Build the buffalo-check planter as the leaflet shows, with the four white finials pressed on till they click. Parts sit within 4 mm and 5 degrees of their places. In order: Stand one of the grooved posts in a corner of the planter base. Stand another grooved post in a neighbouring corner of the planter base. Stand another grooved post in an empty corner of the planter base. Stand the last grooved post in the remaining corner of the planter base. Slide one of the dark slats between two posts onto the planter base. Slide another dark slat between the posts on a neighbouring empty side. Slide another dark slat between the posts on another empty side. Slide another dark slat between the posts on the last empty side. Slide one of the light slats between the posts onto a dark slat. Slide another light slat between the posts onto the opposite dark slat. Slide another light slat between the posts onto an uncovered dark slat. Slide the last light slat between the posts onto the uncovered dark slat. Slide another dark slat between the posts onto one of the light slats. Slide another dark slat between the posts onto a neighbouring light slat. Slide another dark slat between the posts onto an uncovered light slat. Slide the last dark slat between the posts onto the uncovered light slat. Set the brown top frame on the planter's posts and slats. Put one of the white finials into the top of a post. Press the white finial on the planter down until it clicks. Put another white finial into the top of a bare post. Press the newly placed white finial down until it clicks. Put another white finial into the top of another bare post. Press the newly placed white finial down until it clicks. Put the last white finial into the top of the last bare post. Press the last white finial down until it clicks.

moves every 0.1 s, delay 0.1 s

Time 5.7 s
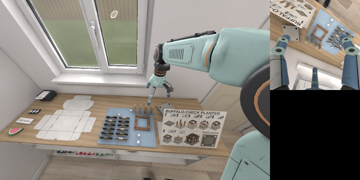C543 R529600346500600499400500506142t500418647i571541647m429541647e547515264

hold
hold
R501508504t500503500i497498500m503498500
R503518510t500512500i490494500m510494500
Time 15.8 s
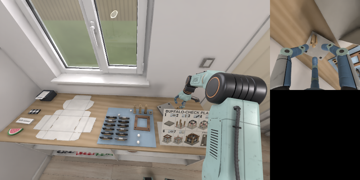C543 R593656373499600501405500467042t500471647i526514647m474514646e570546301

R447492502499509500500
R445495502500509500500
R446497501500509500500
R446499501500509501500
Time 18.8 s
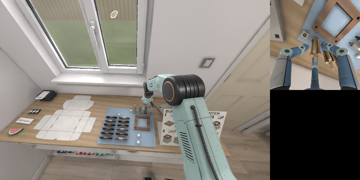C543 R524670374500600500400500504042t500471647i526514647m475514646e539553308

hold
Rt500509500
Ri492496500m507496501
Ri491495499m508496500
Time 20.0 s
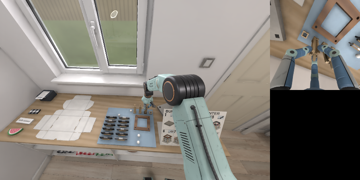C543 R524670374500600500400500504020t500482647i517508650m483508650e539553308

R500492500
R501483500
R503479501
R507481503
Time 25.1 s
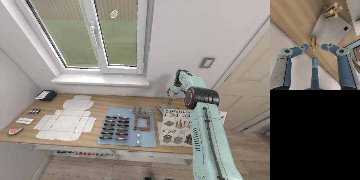C543 R585657397497600500405497468042t500471647i526514647m474514647e569571315

R458469487499508500500
R451480485499508500500
R448488484499508499500
R446494484500507499500
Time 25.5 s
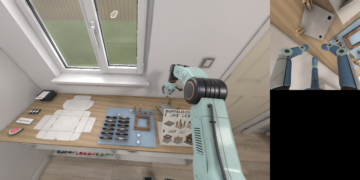C543 R565647391498600500402498480042t500471647i526514647m474514647e559555310

R446499484500507500500
R446503484500508500500
R447505484500508500500
R446507483500508500500
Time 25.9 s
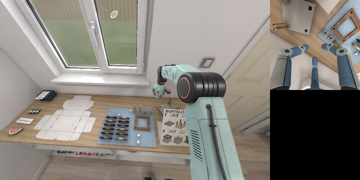C543 R542648384499600500400499491042t500471647i526514647m474514647e548548305

R447510484499508500500
R447512484500508500500
R449514485500507500500
R460513488500505500500
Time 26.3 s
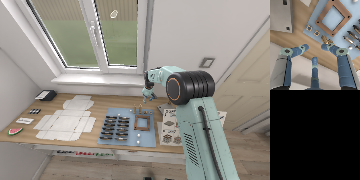C543 R519653377500600500400500503042t500471647i526514647m474514647e537547303

R472512492
R485508495
hold
hold
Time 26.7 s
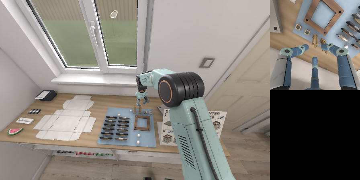C543 R511656375501600500400501505042t500471647i526514647m474514647e533548303

hold
hold
R500506500
R500512500
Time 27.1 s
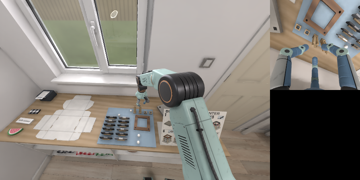C543 R511657375500600500400500505042t500471647i526514647m474514647e533549304

R500517500
R500518501
R501520501
R501520500500499500500
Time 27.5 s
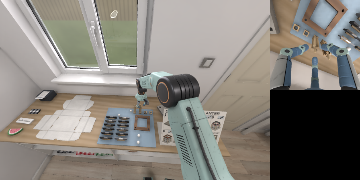C543 R511665375500600500400500505042t500471647i526514647m474514647e533553306

R500517500
R500514500
R500508500
hold
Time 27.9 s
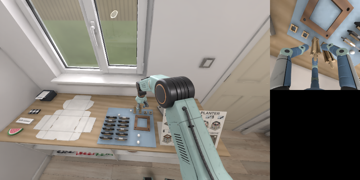C543 R512671375500600500400500504042t500471647i526514647m474514647e532556308

hold
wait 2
Rt500512500i493497502m507496502
hold
Rt500509500i493496502
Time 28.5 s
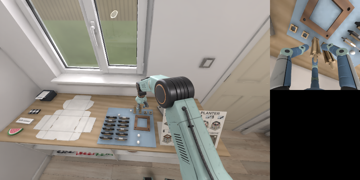C543 R511671375500600500400500504035t500477647i523513648m477513648e532556308

Ri492495500m508496500
Ri491495499m509495499
Ri490494498m509495499
Ri488494497m510495498
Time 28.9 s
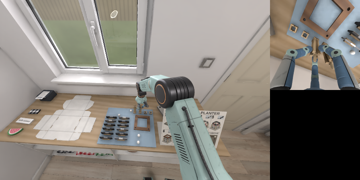C543 R511671375500600500400500504022t500482647i517509650m483509650e532556308

Rt500502499i488495496m513496497
Rt500504498
Rt500505498
Rt500506497
Rt500507497
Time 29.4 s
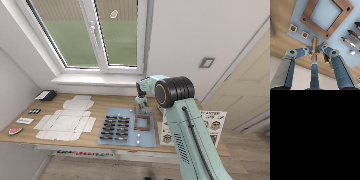C543 R511670375500600500400500504020t500482647i516507650m483507651e532556308

R500499500
R500490500
R501481500
R505478501
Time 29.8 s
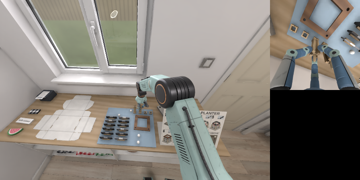C543 R511668375500600500400500504020t500483646i516508651m483508651e533553306

R511480503500498500500
R526484508500494501500
R541489511499490501500
R550494513499489500500
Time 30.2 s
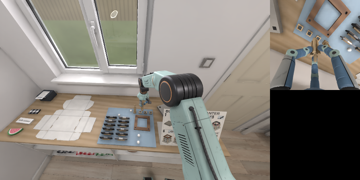C543 R520660377499600500400499498019t500484646i517508651m483508651e539550306

R552497513500488500500
R552500514500487500500
R552502514500487500500
R552504514500488500500
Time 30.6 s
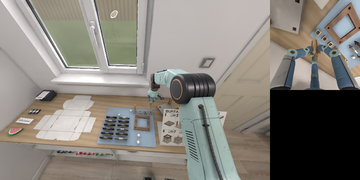C543 R542659383499600499402498480019t500484646i517508651m483508651e549553309

R550505513500489501500
R539508510500492500500
R527508507501495500500
R513505503
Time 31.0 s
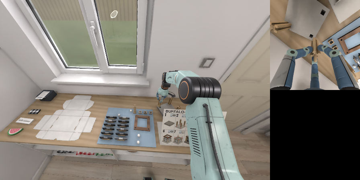C543 R560662388497600499406497466019t500484646i517508651m483508651e558559312

hold
R500500500500500499500
hold
hold
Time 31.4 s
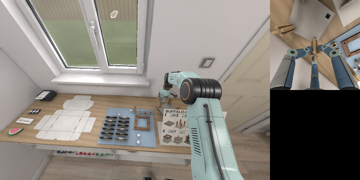C543 R563663388498600499406498465019t500484646i517508651m483508651e558559312

hold
hold
R500502500501500502500
R501504500501500503500
R501505500500499503500
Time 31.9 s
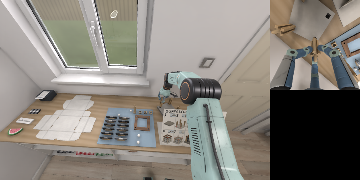C543 R563663388496600500406496465019t500484646i517508651m483508651e559559312

R500505500
R500507500500500500500
R500509500
R500512500
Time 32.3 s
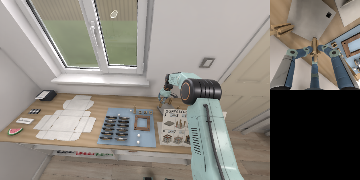C543 R563666388495600500407495464019t500484646i517508651m483508651e559561313

R500513500
R500511500
R500507500
hold
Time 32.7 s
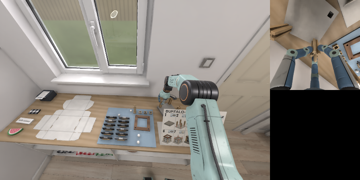C543 R563671388495600500407495464019t500484646i517508651m483508651e560564314

R500501500
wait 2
Rt500499500i494498498m506498498
Rt500499500i499500500m501500500
Rt500498500i502501500m498501500
Rt500497500i503502500m496502500
Rt500490500i510507497m489507497
Rt500486500i512508496m488508495
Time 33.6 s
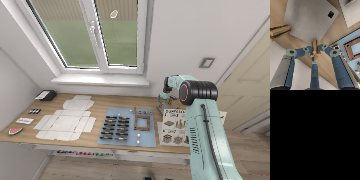C543 R563671388495600500407495464025t500481646i519509651m480510651e560564314

Rt500492500i507506497m493505496
Ri502502499m499502498
R500498500i499500499
R500489500i498499500m502499500
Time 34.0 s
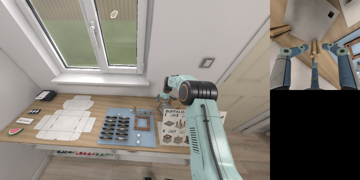C543 R563671388495600500407495464045t500471646i527515647m473515647e560564314

R499479500500501500500
R498473499500506500500i499500500
R496473499499511500500
R493476498499515500500
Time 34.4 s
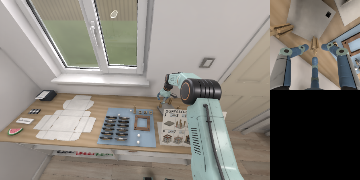C543 R562662388495600500405495470043t500471646i526514647m474515647e559558311

R490479498499518500500m501500500
R487481497499519500500
R484482497499519499500
R482486497499519499500
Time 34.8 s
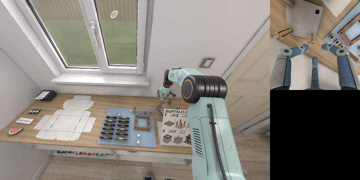C543 R558653387495600500400495496042t500471646i525514647m475515647e556552308

R480488497499519500500
R479491496499518500500
R478492495499519500500
R478494495499519500500
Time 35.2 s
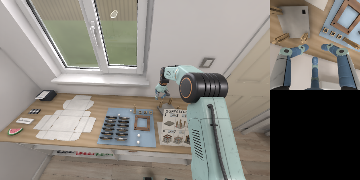C543 R549648385496600500403497524042t500471646i525514647m475515647e551549306

R477496495499519500500
R477498496499519500500
R477499496499518500500
R477500496500518500500
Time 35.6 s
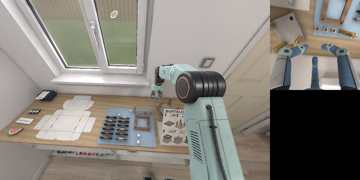C543 R539647383497600500414497551042t500471646i525515647m475515647e547547305

R477500495500519500500
R477501495499519500500
R477502496499519500500
R477503496500519500500
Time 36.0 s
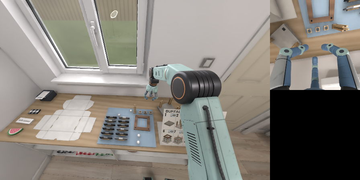C543 R529647381498600500432498573042t500471646i525515647m475515647e542547304

R477504496500519499500
R477504495499518499500
R477505495499519500500
R477505496500519500500
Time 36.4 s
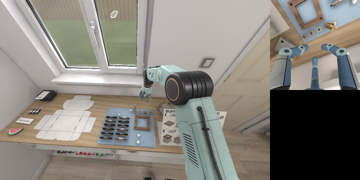C543 R519649379499600500455500589042t500471646i525515647m475515647e537547304

R477505496500519500500
R477506495500519500500
R478507495500519500500
R479508496500519500500
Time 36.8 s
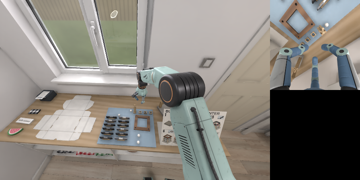C543 R509651377500600500482500598042t500471646i525515647m475515647e532549303

R478508496500518500500
R479509496500512500500
R482510497500506500500
R490507498
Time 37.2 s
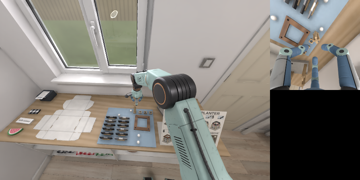C543 R500655376500600500504500600042t500471646i525515647m475515647e527552304

hold
R500500500
hold
hold
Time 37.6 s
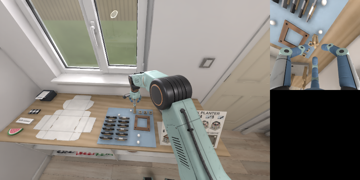C543 R498656375500600500505500600042t500471646i525515647m475515647e527552304

R500506500
R500512500
R500517500
R500519500
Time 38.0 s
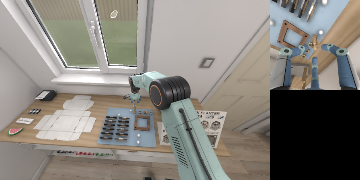C543 R498660375500600500505500600042t500471646i525515647m475515647e526554305

R500520500
R500520500
R500517500
R501513500
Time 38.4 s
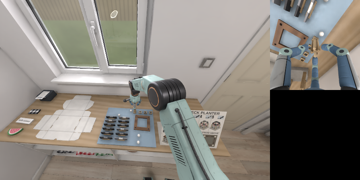C543 R498669375500600500505500600042t500471646i525515647m475515647e526558308

R500508500
hold
hold
hold
R500500500500501500500
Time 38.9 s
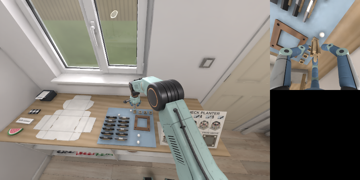C543 R498671375500600500505500600042t500471646i525515647m475515647e525560308

hold
hold
Rt500509501i491495500m508495500
Rt500512501i493496502m507496502
Rt500510500i493496501m507496501
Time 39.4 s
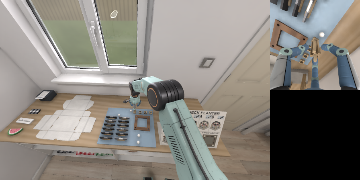C543 R498671375500600500506500600034t500475647i522513647m478513647e525560308

Ri493496501m507496501
Ri492495500m508495500
Rm508496500
Rt500501500i491496499m509496499
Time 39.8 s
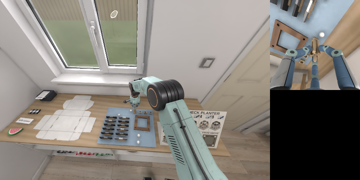C543 R498671375500600500505500600022t500482647i517509650m483509650e525560308

Rt500502500i488496497m511496497
Rt500504499
hold
Rt500505498m511497496
hold
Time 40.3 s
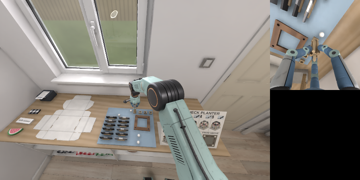C543 R498670375500600500505500600020t500482647i517508651m483508651e525559308

R501499500
R501489500
R502477500500501500500
R509468498500506500500
R520467496500512500500
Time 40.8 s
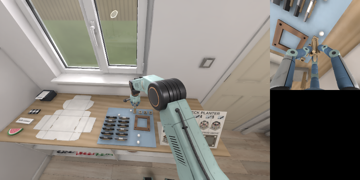C543 R499664375500600500507500600020t500483647i517508651m483508651e527554306

R530472495500517500500
R537482494500519499500
R541489493500519499500
R543494492499519500500
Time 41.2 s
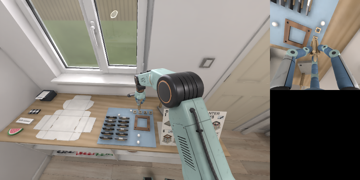C543 R513654373501600501532499595020t500483647i517508651m483508651e535545301

R544498492499520500500
R544500493500520499500
R543502493500519499500
R542504492500518499500
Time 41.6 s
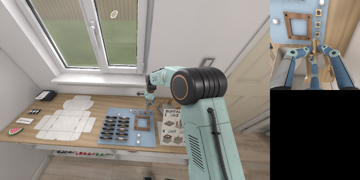C543 R532653370501600500558500582020t500483647i517508651m483508651e544540299

R543506492500519499500
R543507492500519499500
R543508493500519499500
R542509493500519499500
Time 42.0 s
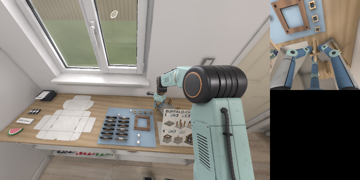C543 R550655366501600500578499562020t500483647i517508651m483508651e552539298

R542511493500519499500
R541512493500518499500
R534512493501513499500
R524511495501507499500
